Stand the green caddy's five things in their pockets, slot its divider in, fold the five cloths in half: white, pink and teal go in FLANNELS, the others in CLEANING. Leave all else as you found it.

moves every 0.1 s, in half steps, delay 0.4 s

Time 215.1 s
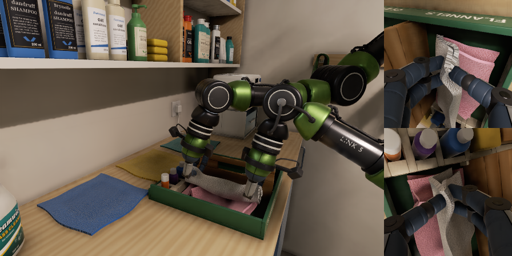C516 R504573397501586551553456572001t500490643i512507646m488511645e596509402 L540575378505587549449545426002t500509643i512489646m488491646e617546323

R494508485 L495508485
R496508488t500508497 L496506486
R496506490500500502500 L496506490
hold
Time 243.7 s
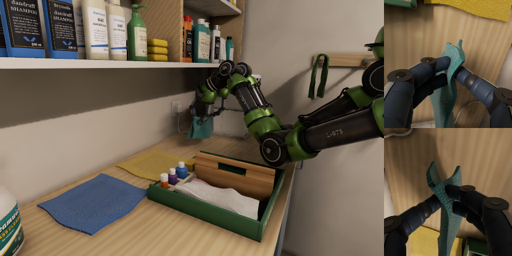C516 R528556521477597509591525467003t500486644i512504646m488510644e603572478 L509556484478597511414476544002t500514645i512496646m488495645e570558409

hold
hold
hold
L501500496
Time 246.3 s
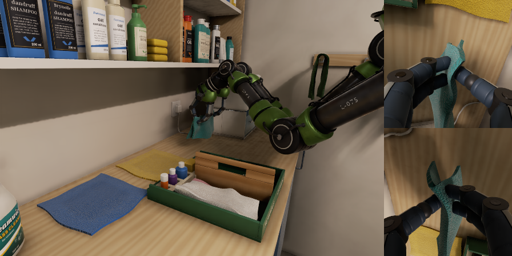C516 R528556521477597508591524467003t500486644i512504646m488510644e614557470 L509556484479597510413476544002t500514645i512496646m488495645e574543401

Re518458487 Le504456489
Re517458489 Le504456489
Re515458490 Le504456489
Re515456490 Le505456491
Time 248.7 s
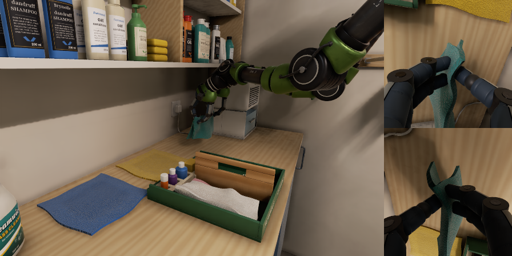C516 R528556521477597508591524467003t500486644i512504646m488510644e627514460 L509556484479597511413476544002t500514645i512496646m488495645e578499394

R502496498e496482503 Le495478505
Re496486503
hold
hold
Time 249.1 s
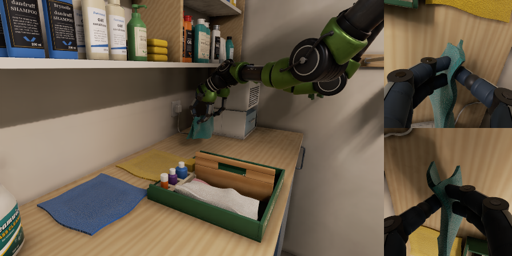C516 R528556521477597508591524467003t500486644i512504646m488510644e627510460 L509556484479597511413476544002t500514645i512496646m488495645e578494395

hold
L501496496
B500502500
B500511500
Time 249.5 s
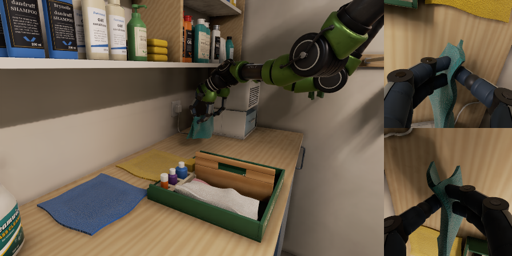C516 R528556521477597508591524467003t500486644i512504646m488510644e627509460 L509556484478597511413476544002t500514645i512496646m488495645e578493395

B500526500
B500541500
B500546500
B500541500
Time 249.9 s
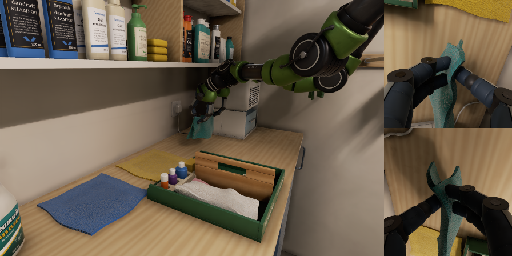C516 R528556521477597508591524467003t500486644i512504646m488510644e627509459 L509556484478597511413476544002t500514645i512496646m488495645e577493393

B500527500
hold
hold
hold
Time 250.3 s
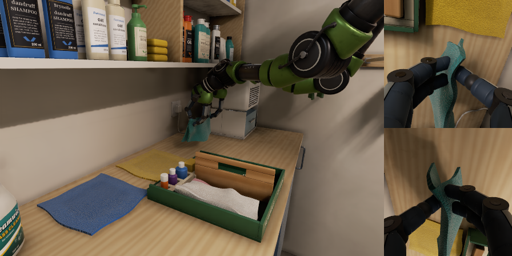C516 R519556503477597509591524467003t500486644i512504646m488510644e619509443 L500556466479597511413476544002t500514645i512496646m488495645e570493378

hold
hold
hold
hold
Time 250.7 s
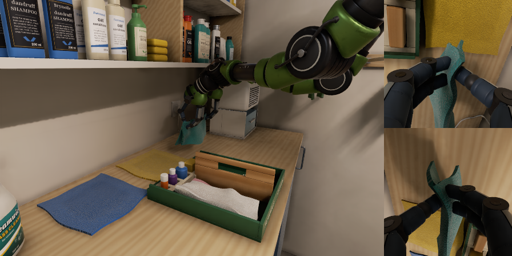C516 R518556502477597509591524467003t500486644i512504646m488510644e618509442 L500556465479597511413476544002t500514645i512496646m488495645e569492377

hold
hold
hold
hold
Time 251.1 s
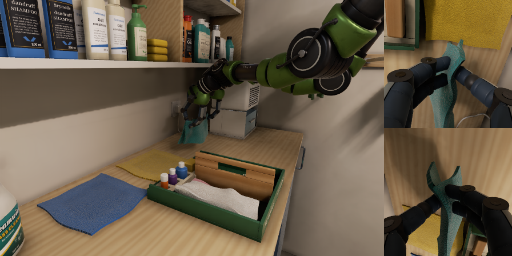C516 R518556502477597509591524467003t500486644i512504646m488510644e618509441 L500556465479597511413476544002t500514645i512496646m488495645e569493376

hold
hold
hold
hold
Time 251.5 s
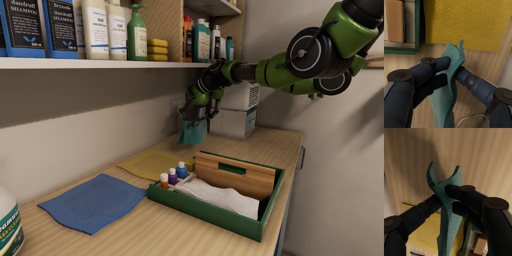C516 R519556503477597508591524467003t500486644i512504646m488510644e618509441 L500556466479597511413476544002t500514645i512496646m488495645e569493376

hold
hold
hold
L502498498
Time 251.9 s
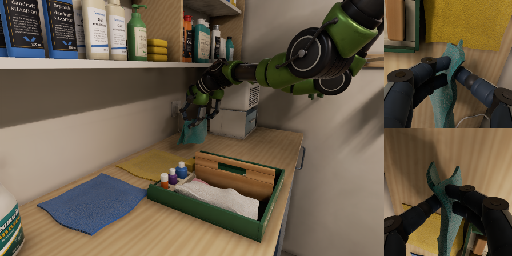C516 R518556502477597508591524467003t500486644i512504646m488510644e618509441 L500556465479597511413476544002t500514645i512496646m488495645e569493376

hold
hold
hold
hold
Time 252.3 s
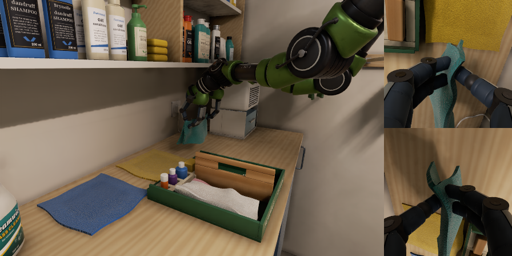C516 R519556503477597508591524467003t500486644i512504646m488510644e618509441 L500556466479597511413476544002t500514645i512496646m488495645e569493376

R502498498
hold
hold
R508490489500500498500 L512490486500498498500
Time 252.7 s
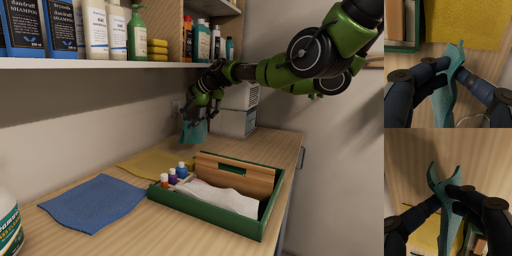C516 R519556503477597508591524467003t500486644i512504646m488510644e618509441 L500556466479597511413476544002t500514645i512496646m488495645e569493376

R517482477499498496500 L522482474499496496500
R525472464499496494500 L536472460499492494500
R529466455497494492500 L542466449497488494500
R532462446496490490500 L551462439497484492500
R533460442496488490500 L554462433494482491500
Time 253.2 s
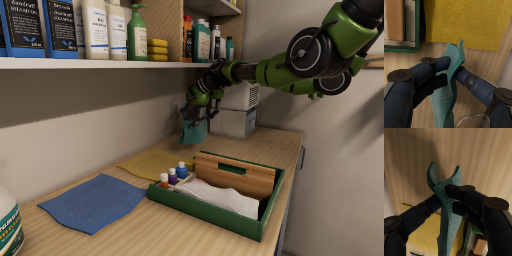C516 R519556502478597508591524467003t500486644i512504646m488510644e619509441 L501556465479597510413477544002t500514645i512496646m488495645e570494375

R531464438498486490500 L556464430496480490500
R528466435498484490500 L555468426496480490500
R523468431498482490500 L554470422498478490500
R519470430496478490500 L552472421498476488500
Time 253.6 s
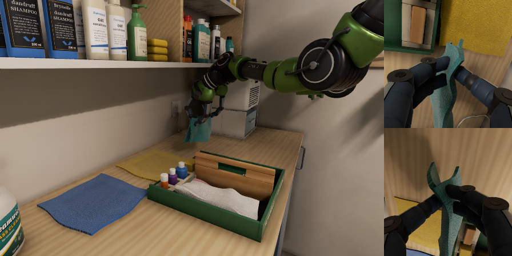C516 R524549494482598505594519471003t500486644i512504646m488510644e622511437 L509549455483598507409481536001t500514645i512496646m488495645e575501368

R515472429498478490500 L552472419500474490500
R513474427498476490500 L550474419500474490500
R508476422498474490500 L549476417503472491500
R505478420499472492500 L547478415503470491500
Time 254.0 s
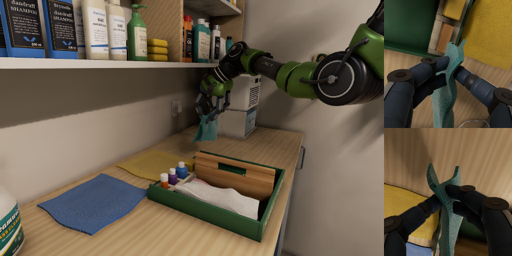C516 R528545484487599504597514479003t500486644i512504646m488510645e625512434 L517545445487599505405486527001t500514645i512496646m488495645e580506359

R497482419499470492500 L543482416505468491500
R493486418499470494500 L539486417505466491500
R487488419501470494500 L536490419505466493500
R483490420503470495500 L532494422505466495500
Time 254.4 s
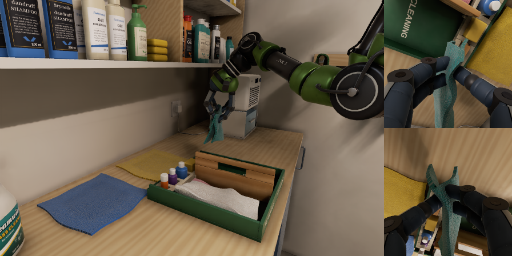C516 R530541472492600501599508493003t500487644i512504646m488510645e626513431 L525541431492600504401491511001t500514644i512496646m488495645e585511350

R481490420505468495500 L529494427505466495500
R479492420506468497500 L525494429505466495500
R477494421508468497500 L523496431506466497500
R475494421508470499500 L522498434506468499500
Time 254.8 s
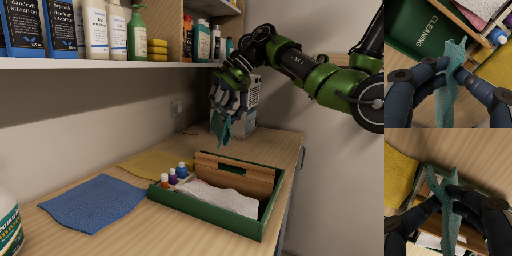C516 R529539458496600500599504510003t500487644i512504646m488510645e624513429 L532538417495600507400495492001t500514644i512496646m488495645e589514341

R473494421508470501500 L518498436506468499500
R471496422508468501500 L514498439508466499500
R467496420506468501500 L511498440508466501500
R465498419506466501500 L509502440506466501500
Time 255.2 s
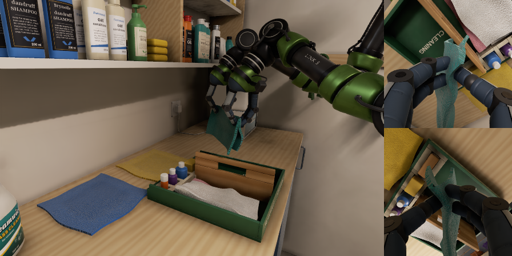C516 R525538445497600504596501528003t500487644i512504646m488510645e621512427 L536538406495599509404498472001t500513644i512496646m488495645e593515333

R462500415507468503500 L503502441507468503500
R460500415507468505500 L498504439507468503500
R458502414505468505500 L497504442507468505500
R458502416505466505500 L497506444507466505500t500490496
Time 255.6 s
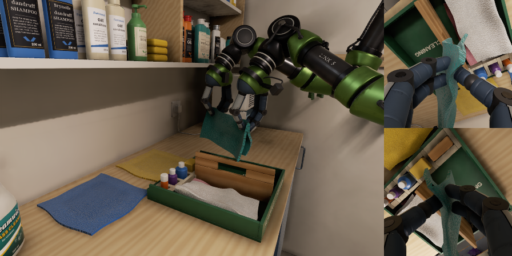C516 R519537430496600508588499547003t500487644i512504646m488510645e617511424 L538538394493599513412500452001t500513644i512496646m488495645e596516326

R463506421505466503500 L501508453505466503500
R470510430507466503500 L504512463505466503500
R481518444509468503500 L511518480506468499500i500509496
R489526459510470500500 L519528493508470497500
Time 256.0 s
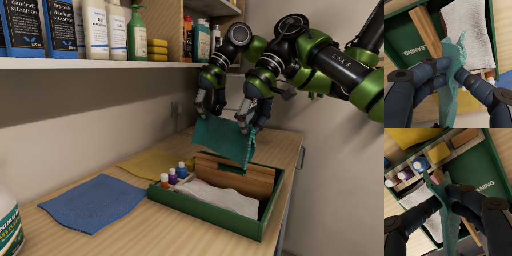C516 R512537418493599511579499561003t500487644i512504646m488510645e612509420 L537538386489598516421501438001t500513644i512496646m488495645e600516319

R497540470515474495500 L523540502513474490500
R502550477519478493500 L523550506516478485500
R506556485524486488500 L521554507521486482500
R507554491526492484500 L517550507523494480500t500490496
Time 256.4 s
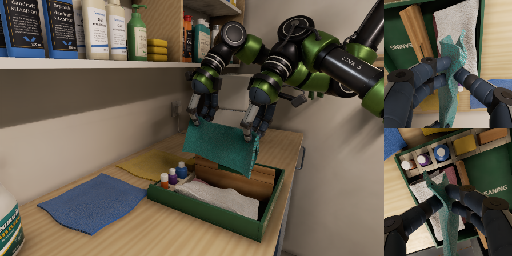C516 R506540406489598514564496577003t500487644i512505646m488510645e608507417 L538542380485597517436503423001t500513644i512496646m488495645e602516316

R511546502527498481500 L518544509525500478500
R514540510525502482500 L517536516524502476500
R515532518524504484500 L517528519521502476500
R515524520520504485500 L516520524517502477500
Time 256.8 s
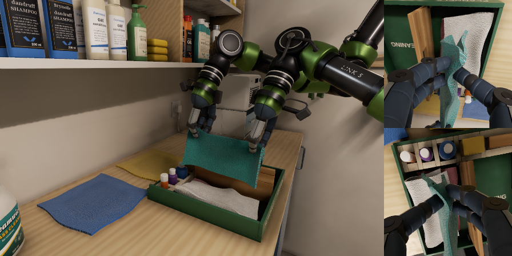C516 R507548403492597524556485582002t500488644i512505647m488510645e605505414 L541549381490597524445515418000t500513644i512496646m488495645e604516313

R513516520517502489500 L513512520513502482500
R511508517513502492500 L511506517510502486500
L508504509507502491500
hold
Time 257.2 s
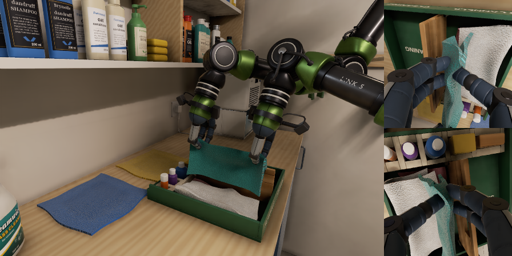C516 R509556405504592539553465577002t500488644i512505647m488510645e602503412 L544556384505592538448535422000t500513644i512496646m488494645e606516313

R504500501
hold
hold
hold
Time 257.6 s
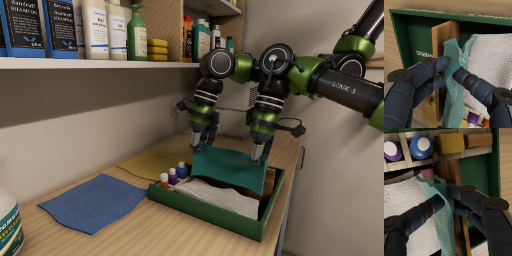C516 R510557408507589544553459574002t500488643i512505647m488510645e601503411 L545557387512590542449542425000t500512644i512496646m488494645e605516314

L502498502
R503500504 L503500504
L503500506
hold
hold
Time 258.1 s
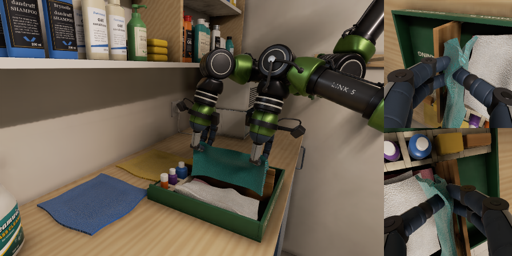C516 R510557408507589544553459574002t500488643i512505647m488510645e601503411 L545557387512590542449542425000t500512644i512496646m488494645e605516314

hold
hold
hold
hold
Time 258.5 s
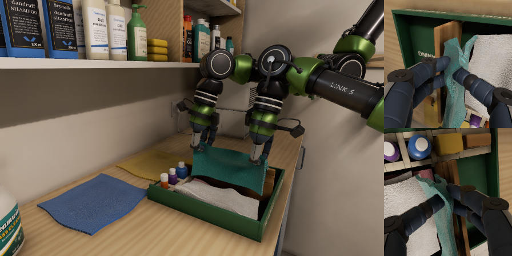C516 R510557408507589544553459574002t500488643i512505647m488510645e601503411 L545557387512590542449542425000t500512644i512496646m488494645e605516315

hold
hold
hold
R505500503502500498500 L505500503
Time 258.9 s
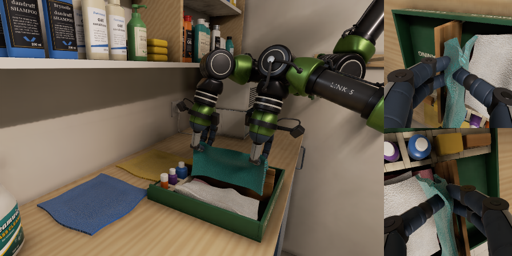C516 R510557408507589544553459574002t500488643i512505647m488510645e601503411 L545557387512590542449542425000t500512644i512496646m488494645e605516315

R507502507 L507502507
R510506513504500497500 L510506511502500498500
R510508515504500497500 L510508513503500495500
R510512515506502497500 L510514513
R510516513 L510516511503500495500
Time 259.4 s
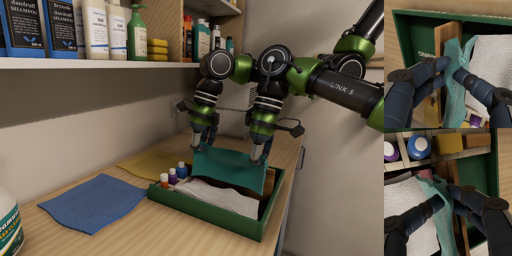C516 R511557408508589545552458574002t500488643i512505647m488510645e600503411 L546557388512590542449542425000t500512644i512496646m488494645e605516315

R508520509504502499500 L508520509504500497500
R505522505504500499500 L505522503504500497500
R502522500 L502524500504500497500i500510495
R499520496 L501522496
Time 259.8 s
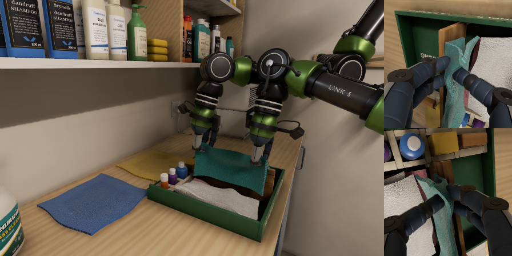C516 R512559411510588547552455573002t500488643i512505647m488510645e601503412 L547559390514589543450544425000t500512644i512496647m488494645e604516315

R496516490 L498520490
R496514486502500502500 L496516486
R493510483 L493514483
R491508481 L491512481
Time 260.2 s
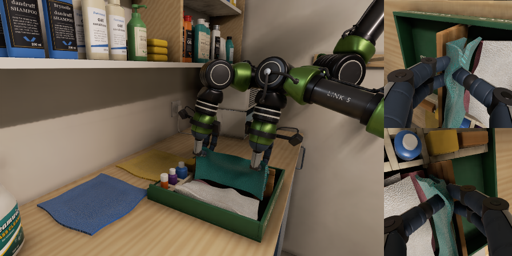C516 R512563411510587548552454572002t500488643i512505647m488511645e601503412 L547563390516588545451547426000t500512644i512496647m488494645e605516314

R491506479501500504500 L491512481
R491508479 L491510479500500502500
R493508481 L491510479
R491508481500500502500 L493510479
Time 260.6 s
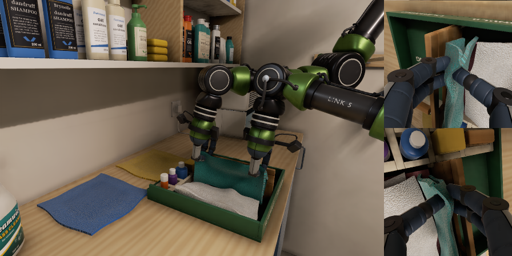C516 R511566409510586549552453571002t500488643i512505647m488511645e599502410 L546566388516588545451547427000t500512644i512496647m488494645e606516314

R491506481503500504500 L491510481
R491506479 L491508481500500502500
R491506481 L491508481
R491506481501500504500 L491508481
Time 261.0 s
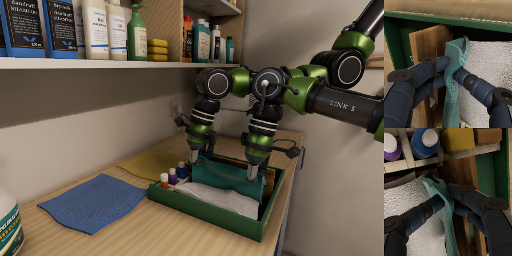C516 R509567405509587549553454571002t500488643i512505647m488511645e597500409 L544568384516588546451547427000t500512644i512496647m488494645e607515313

R493506481 L491510481500498502500
R493508479 L491510481
R493508481502498502500 L493510481500500502500
R491508481503500504500 L493510481500500502500
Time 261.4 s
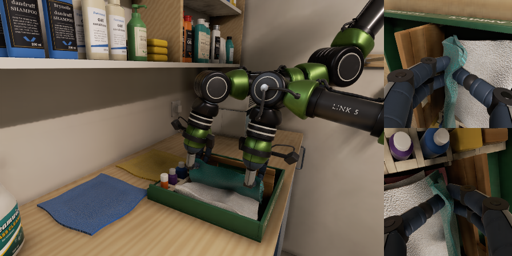C516 R507568402508586550554454570002t500488643i512505647m488511645e595498407 L542570381515588546450547427000t500512644i512496647m488494645e608515313

R491506481 L491510481
R491508481501500504500 L491510481500500502500
R493506483 L491508481
R494506485 L494508485500500502500
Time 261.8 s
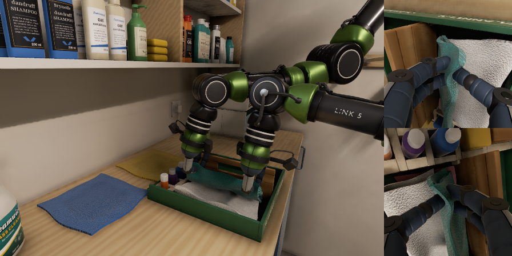C516 R505570398506586551554454570002t500488643i512505647m488511645e593497405 L540572378514588546450547427000t500512644i512496647m488494645e610515313

R496504488500500502500 L496506488
R496504490 L499504492
L499502494
hold
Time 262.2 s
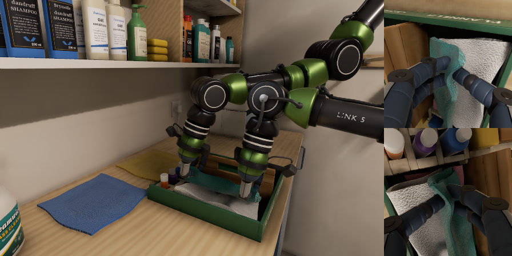C516 R503572395505585552555454570002t500488643i512505647m488511645e590494403 L538574374514588546450546427000t500512644i512496647m488494645e611515313

hold
L502498502
hold
hold
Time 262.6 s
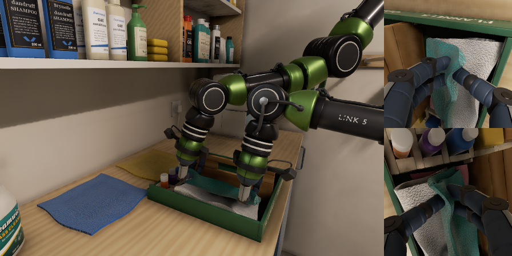C516 R502572394505585552555454570002t500488643i512505647m488511645e589493402 L537574373513588546450546427000t500512644i512496646m488494645e611515313

hold
R504496501500500502500i500490495m500496498
Rt500500499i500500498m500503500 L504496501t500499499i500499499m500497500
R504496501t500484502i500519500m500517501 Lt500515502i500480501m500480502
R502496502t500473502i500530500m500524502 L504494499t500526502i500470501m500471502
R502496502t500473502m500524501 Lt500526501i500473500
R502494502498500500500t500484501i500520500 L502494500498500502500i500479499m500481500
Rm500508500 Li500489499
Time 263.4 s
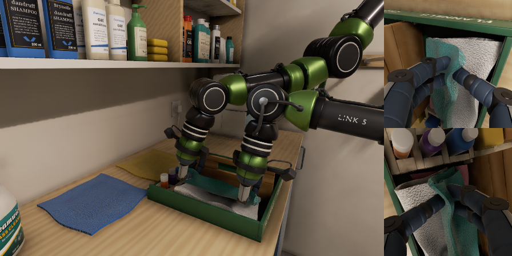C516 R502572394504585552556455570004t500488643i512507647m488512645e590494402 L537574373513588546450546427002t500513644i512494646m488493645e611515313

Rt500498500 L502496502t500502500
R504496499498498502500 L502496502
R504496499
R504494499 L502496502498500500500
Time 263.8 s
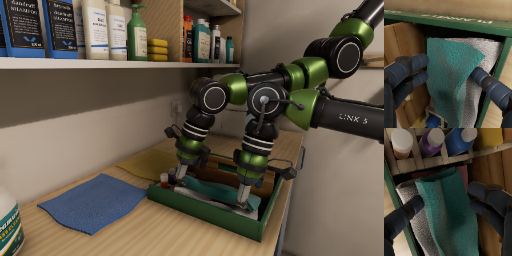C516 R502571394504586552556455570058t500461646i512535647m488537647e590494402 L537573373513588546449546427057t500539645i512465647m488464647e611515313

L502496500
R502494502 L502496500
L502496500498500502500
R502496502498500500500 L504496501
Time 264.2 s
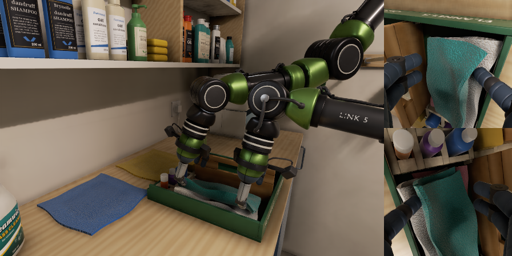C516 R502571394503586551555456571061t500460646i512538647m488539647e591495402 L537573373513588546449545427062t500540645i512461647m488461647e611515313

R502496500 L504494501
R502494500
R502494500498500502500 L502494500
R502490500 L502492500498500500500
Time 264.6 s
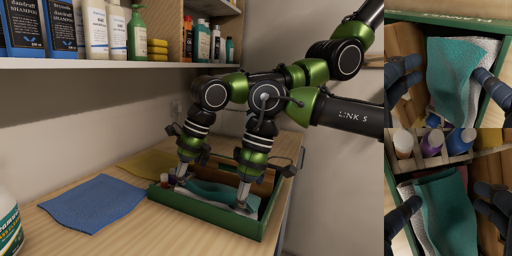C516 R502570394503586551555456571061t500460646i512538647m488539647e591495403 L537573373512589545449544426062t500540645i512461647m488461647e611515313

R502486500 L502484498498498502500
R500474498 L500476498
R499468496498500500500 L499468494499500504500
R499460492 L499462492499500504500
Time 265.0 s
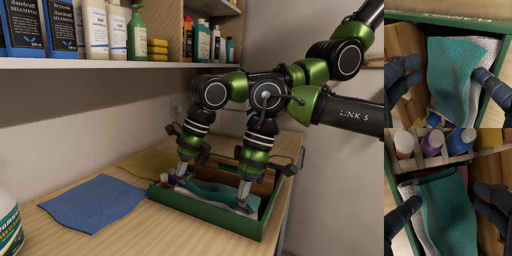C516 R502570394502587550555457571061t500460646i512538647m488539647e592495403 L537572373512589545449544426062t500540645i512461647m488461647e611515313

R499456492496498503500 L499456492499500504500
R499456492 L499456494499500504500
R499458494 L499460494499500504500
R499466496498500500500 L499466496
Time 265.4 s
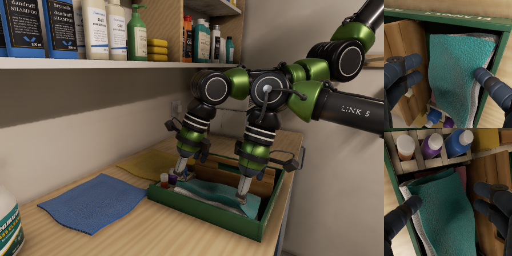C516 R502565393502587549556458572061t500460646i512538647m488539647e592496403 L536567372510589544448542425062t500540645i512461647m488461647e612515312

R500474498498500500500 L499474496
R502484498
R502492500
hold
